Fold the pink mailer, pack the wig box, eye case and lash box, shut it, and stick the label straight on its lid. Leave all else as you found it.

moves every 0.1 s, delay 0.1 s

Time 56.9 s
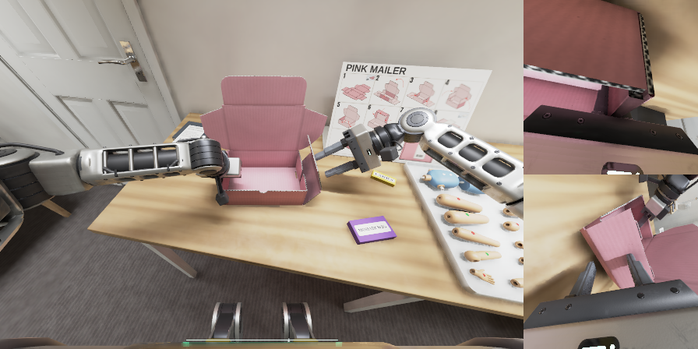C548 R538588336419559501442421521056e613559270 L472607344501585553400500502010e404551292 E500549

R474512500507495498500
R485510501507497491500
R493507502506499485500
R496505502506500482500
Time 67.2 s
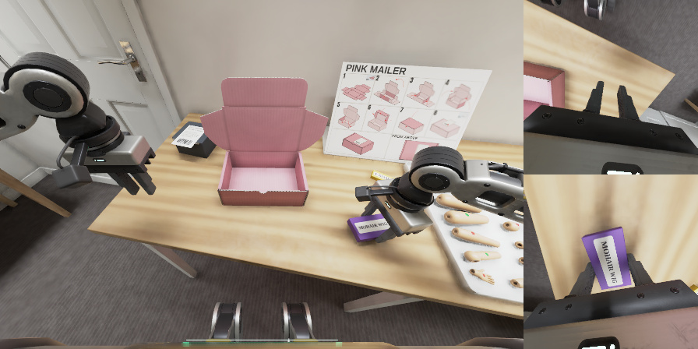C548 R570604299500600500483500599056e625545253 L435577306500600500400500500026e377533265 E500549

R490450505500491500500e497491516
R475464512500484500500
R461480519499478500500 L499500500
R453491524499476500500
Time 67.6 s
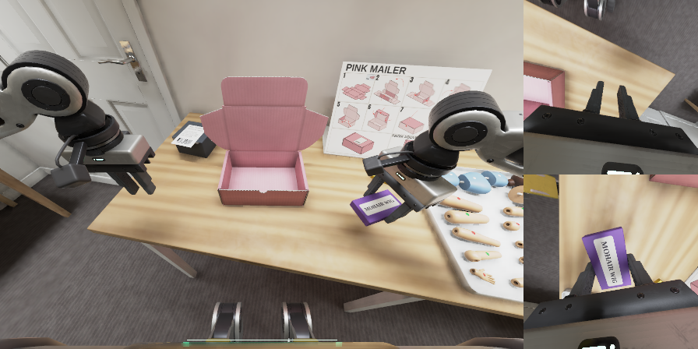C548 R563585303500600500464500593056e623541261 L435577306500600500400500500026e377533265 E500549

R450497524500475500500e465506552
R450500523501475500500e464494547
R451499524501476501500e461492542
R451499524500476501500e459496537
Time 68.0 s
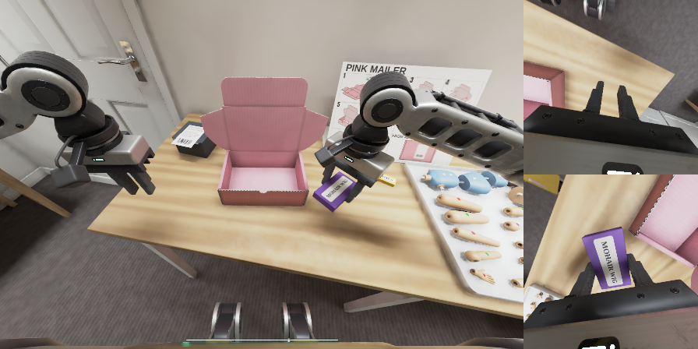C548 R541584313501600500432501574056e608545284 L435577306500600500400500500026e377533265 E500549

R451500524500475501500e456498533
R451500524501475501500
R451499524501475501500
R450499524501476500500
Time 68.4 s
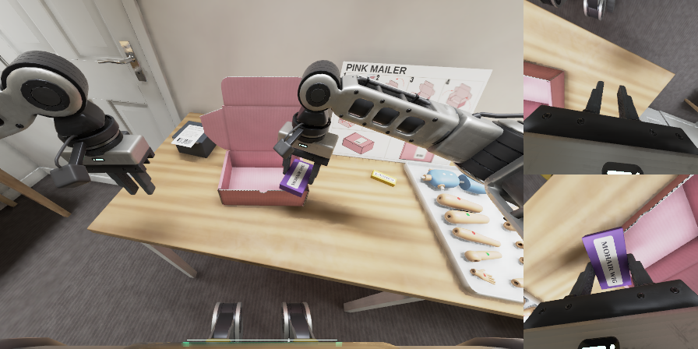C548 R520584324500600499410500543056e588543299 L435577306500600500400500500026e377533265 E500549

R450500524501476500500
R451503524500477501500
R453508523500479501500
R460523517501487501500
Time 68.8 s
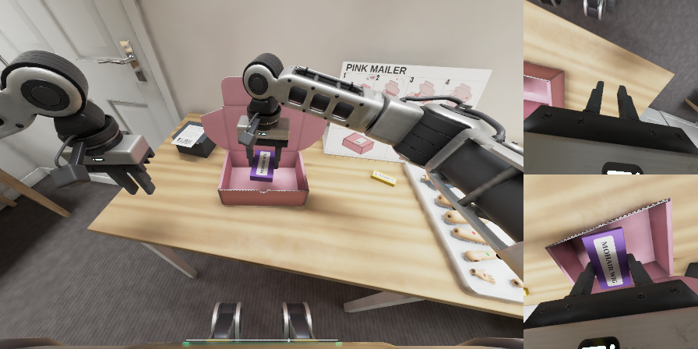C548 R498584334501600499400501509056e566541306 L435577306500600500400500500026e377533265 E500549

R469537511501494501500
R482548506e481518496
R493550503e491523494
R499538501e497522494
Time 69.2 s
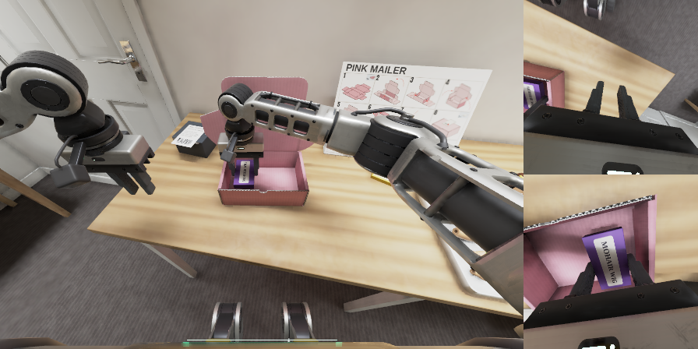C548 R486601338501600500400501500056e551545306 L435577306500600500400500500026e377533265 E500549

R500523499500501501514
R500510500500501500513
R501504500500500500500
hold
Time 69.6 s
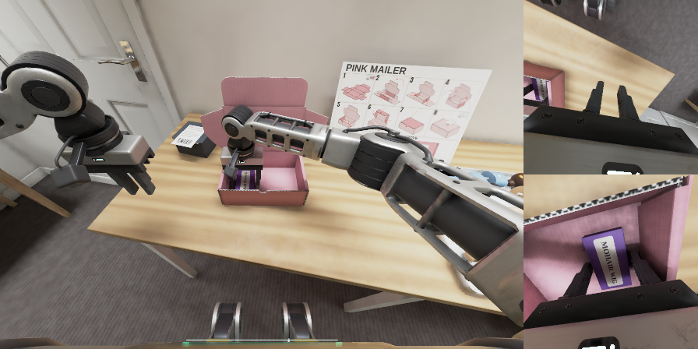C548 R486610338500600500400500500069e550552304 L435577306500600500400500500026e377533265 E500549

hold
hold
R500478499
R500456498
